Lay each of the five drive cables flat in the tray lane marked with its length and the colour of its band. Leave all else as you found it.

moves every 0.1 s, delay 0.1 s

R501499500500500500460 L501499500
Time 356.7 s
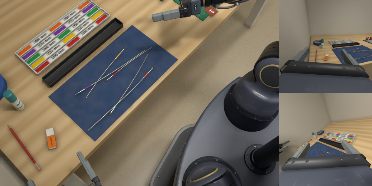C565 R508657393403519488494531595110e611587376 L452667282445507583584507554110e517592236

R499502493502497498460
R495507483506492494460
R493510475509488491500
R492511472510487490460
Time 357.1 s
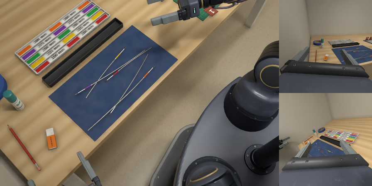C565 R506659387406527480487525596085e611587376 L452667283445507583584507554110e517592236

R493511473510487490460
R493511474510487490460
R494511474510487490460
R494512474510487490460
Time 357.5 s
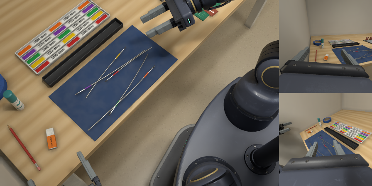C565 R503665375417545467470513594032e609587377 L452667283445507583584507555110e517592236

R494512475510487490470
R494513475510487490500
R495514476510487490500
R496515477510487491500
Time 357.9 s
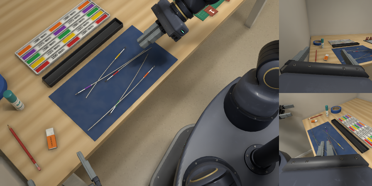C565 R500670365431561461454505589007e603587379 L452667282445507583584507555110e517592236

R496517478510487490500
R496519480509487490500
R497521482510487490500
R498523484510487490500
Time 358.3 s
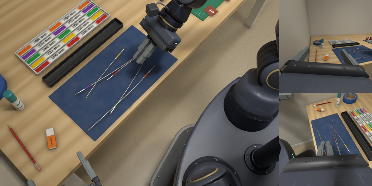C565 R498679357448575459439500579007e593587380 L452667282445507583584507555110e517592236

R499524486510487491500
R500526488510487490500
R500524489509489491500
R499523490507491493500
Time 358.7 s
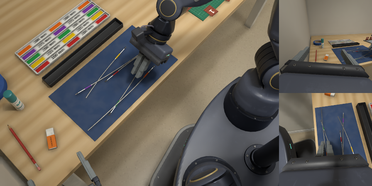C565 R498688353464585462427500569007e579588378 L452667282445507583584507555110e517592236

R500517492505494496500
R501509497502497498500
hold
hold
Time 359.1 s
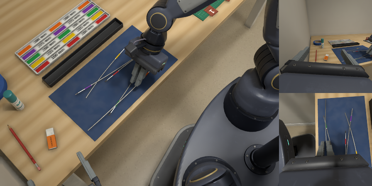C565 R498693351470588464423500564007e574589377 L452667282445507583584507555110e518592236

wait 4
R502499500
hold
hold
hold
R501501500
R501503500
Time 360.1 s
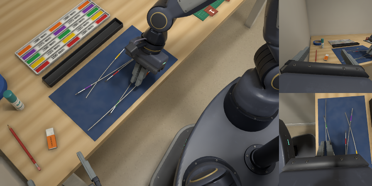C565 R498693351470588464423500564007e574589377 L452667282445507583584507554110e517592236

R501505501
R501505501
R501505501
R501506500
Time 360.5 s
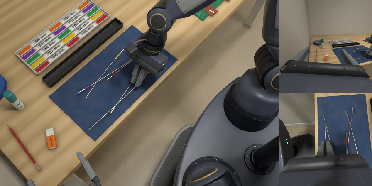C565 R498695351470588464423500564007e572590377 L452667282445507583584507554110e517592236

R501506500
R501505500
R500505501
R500505501
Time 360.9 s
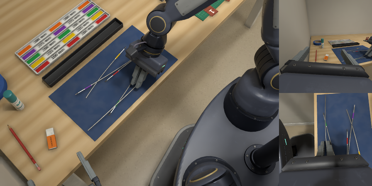C565 R498697351470588464423500564007e571591378 L452667282445507583584507555110e517592236

R501506500
R501505500
R501505500
R501505500
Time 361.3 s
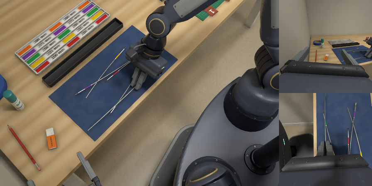C565 R498700351470588464423500564007e569591378 L452667282445507583584507555110e518592236

R501499500
hold
hold
hold
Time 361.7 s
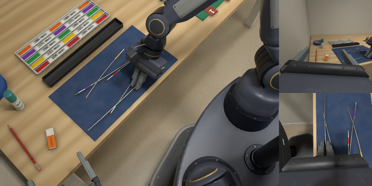C565 R497700351470588464423500564007e569591378 L452667282445507583584507554110e517592236

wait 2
R501500500500500500503
R501500500500500500503
R501499500500500500503
R501499501500500501497
hold
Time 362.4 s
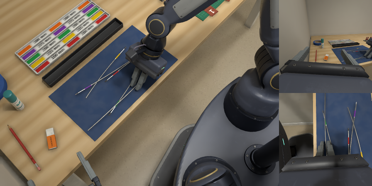C565 R498700351470588464423500564010e569591378 L452667282445507583584507555110e517592236

R501500500500500500500
hold
hold
hold
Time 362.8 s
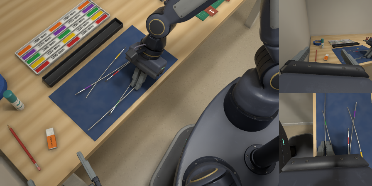C565 R498700351470588464423500564003e569591378 L452667282445507583584507555110e517592236

hold
R501487501500500500497
R500474501
R498460503500501502500
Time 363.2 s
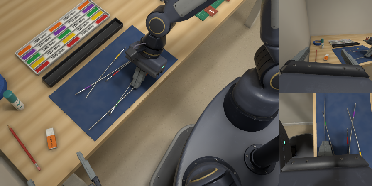C565 R497693352470588464423500564001e572590377 L452667282445507583584507554110e517592236

R495455506501501502500
R485459517501501503500
R475469528501501504500
R467483538501501505500
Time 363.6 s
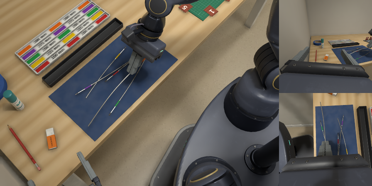C565 R491679358466587466424496565001e579588376 L452667282445507583584507555110e517592236

R464493541502501505500
R463499542502501505500
R464500541502501506500
R463499542502501506500
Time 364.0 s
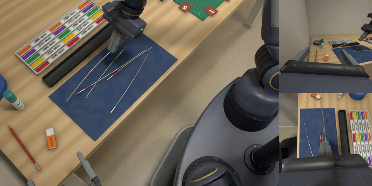C565 R476678375459586468426489566001e569592380 L452667282445507583584507555110e518592236

R464499541501501505500
R464499542501502505500
R464499542502502506500
R464498541502502506500
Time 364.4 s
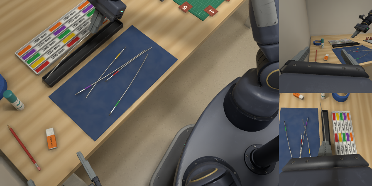C565 R459677394452583471428482567001e558600386 L452667282445507583584507555110e518592236

R463499542502501506500
R464503541502501505500
R465507540502501505500
R471515533501502505500
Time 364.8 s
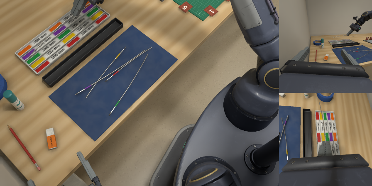C565 R445679409447581473430477567001e546613393 L452667282445507583584507555110e518592236

R477522526501502505500
R484524519
R490519513
R495511506
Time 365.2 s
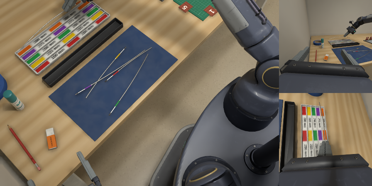C565 R437689418444579475432473568001e539625397 L452667282445507583584507555110e518592236

R499505502
R500501500
hold
hold
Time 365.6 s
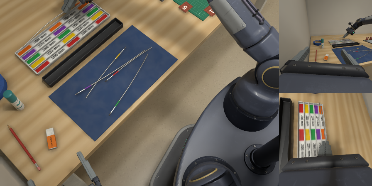C565 R437690418443579475432473568001e538626397 L452667282445507583584507555110e518592236

hold
hold
R500507501
R499515502
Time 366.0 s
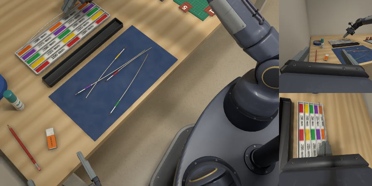C565 R437690418443578475432473568001e538627397 L452667282445507583584507555110e518592236

R498518503
R498512502
R500506501
hold
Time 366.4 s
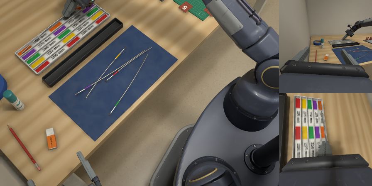C565 R436696419443578475432473568001e536630398 L452667282445507583584507554110e518592236

hold
hold
R501499500500500500510
R501499500500500500508
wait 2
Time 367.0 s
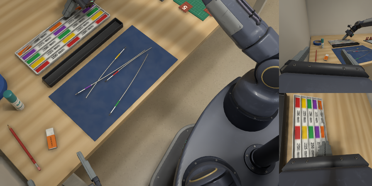C565 R436696419443579475432473568001e536630398 L452667282445507583584507555110e518592236

hold
hold
hold
hold
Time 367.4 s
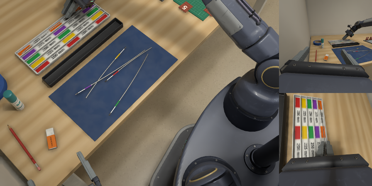C565 R436696419443579475432473568008e536630398 L452667282445507583584507555110e518592236

R504481496500499500500
R508464490500498499511
R518462477500497497500
R529474463499496495500
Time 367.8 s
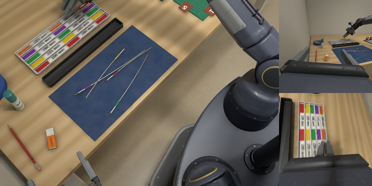C565 R441685413447580473429475566012e540622396 L452667282445507583584507554110e518592236

R535487456499495494500
R537495453499495494500
R537500452499495494500
R539500451498495494500
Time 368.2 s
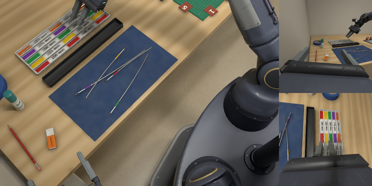C565 R455683393455583468423482562019e550607389 L452667282445507583584507554110e518592236

R539500452498495494500
R539500451498495494500
R538500450499495494500
R538500451499495494500
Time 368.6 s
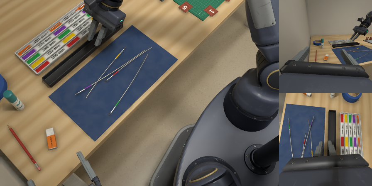C565 R471683374464586464418489557019e560597383 L452667282445507583584507554110e518592236

R537501453499495494500
R538502452498495494500
R536508455498495494500
R530514463499496495500
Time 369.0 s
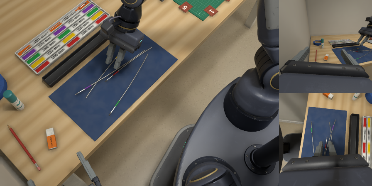C565 R485686355473588461414497551019e567592377 L452667282445507583584507554110e517592236

R523519471499496496500
R515518482
R509513491499499499500
R504506497
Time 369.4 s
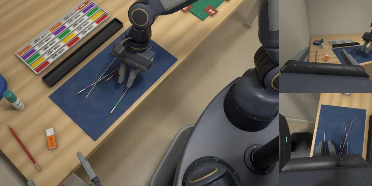C565 R491692348477588459413500549019e566592376 L452667282445507583584507554110e517592236

hold
hold
hold
R501510500
R500519501
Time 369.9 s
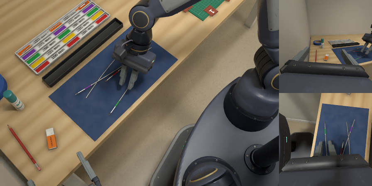C565 R491693348477588459413500549019e565592376 L452667282445507583584507555110e518592236

R500520501
R500514500
R501507500
hold
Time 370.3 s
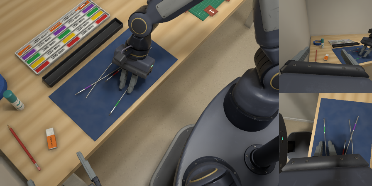C565 R490700348477588459413500549019e561594377 L452667282445507583584507555110e518592236

R501500500500500500488
hold
hold
hold
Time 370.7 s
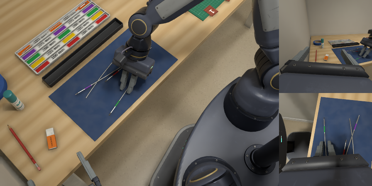C565 R490700348477588459413500549003e561595377 L452667282445507583584507555110e517592236

R502500500
R502500500500500500497
hold
R501500500500500500505
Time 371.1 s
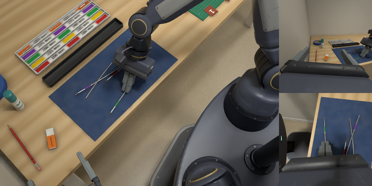C565 R490700348477588459413500549002e561594377 L452667282445507583584507555110e517592236

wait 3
R501500500500500500497
hold
hold
R501500500500500500508
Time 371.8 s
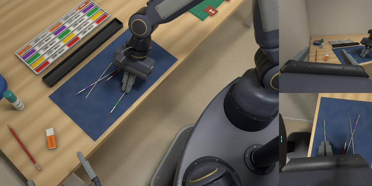C565 R490700348477588459413500549002e561594377 L452667282445507583584507555110e517592236

R501500500500500500508
hold
hold
hold
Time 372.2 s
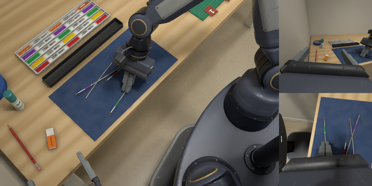C565 R490700348477588459413500549003e561594377 L452667282445507583584507555110e517592236

hold
hold
R501488501
R499475502
R493462506501502501500
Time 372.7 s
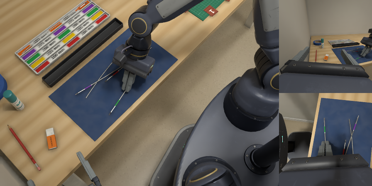C565 R490695349477588459413500549003e563593377 L452667282445507583584507554110e517592236

R486459512503503502500
R474468522504504503500
R463482531504504504500
R457494536503505504500e476513508
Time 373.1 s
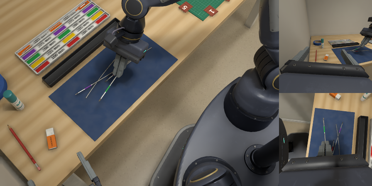C565 R478683359471589465416494554003e564592375 L452667282445507583584507555110e517592236

R456498537503505504500
R457500536504505504500
R456500537504505505500
R457499537504505505500
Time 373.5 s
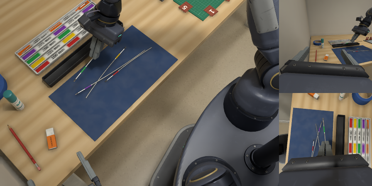C565 R462683371465589471420488558003e553599378 L452667282445507583584507555110e518592236

R456499537504505505500
R457501536504505504500
R458503536504505504500
R463509532504505504500
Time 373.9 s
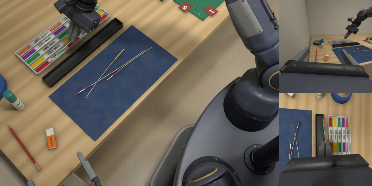C565 R441684388458588479425480563003e540610380 L452667282445507583584507555110e518592236

R468514527503504504500
R477517520502503503500
R484515514
R492510507
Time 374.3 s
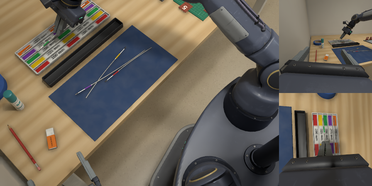C565 R433690395455588483428476565003e532621382 L452667282445507583584507555110e518592236

R497504503
R501500501
hold
hold
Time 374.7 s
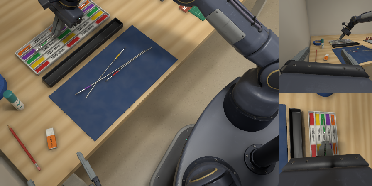C565 R432691396455588483428476565003e531622382 L452667282445507583584507555110e518592236

hold
hold
hold
hold
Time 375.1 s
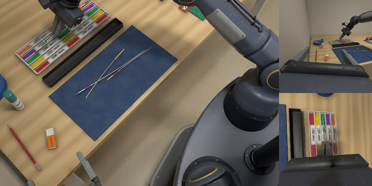C565 R432691396455588483428476565003e531622382 L452667282445507583584507555110e518592236

R500507501
R500513502
R500515502
R500509501
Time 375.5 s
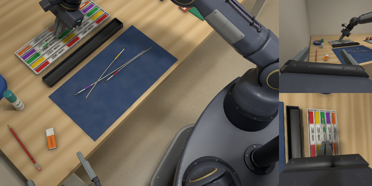C565 R431696397455588483428476565003e530624383 L452667282445507583584507554110e518592236

R500505500
hold
hold
hold
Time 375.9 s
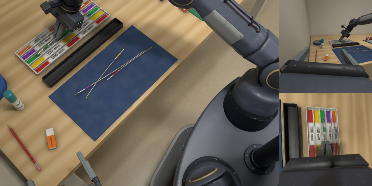C565 R431697397455588483428476565003e530625383 L452667282445507583584507555110e518592236

R502499500500500500510
R502499500500500500506
hold
hold
